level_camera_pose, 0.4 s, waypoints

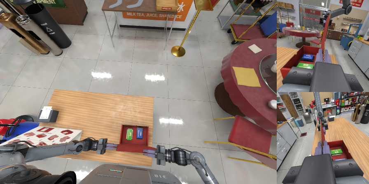R 44 697 -140, -96 26 7, 6 -2 100, 7. L -165 783 -123, 100 0 -7, -7 3 -100, 7. Base. Head 6 69. Camera 1769, 0 93 36, 100 0 0
R511674215404526507506498600007 L459696219600500493493503400007 B500500500 E500500

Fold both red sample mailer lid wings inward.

R511675218403525503506515599000 L459696220600500493493501400000
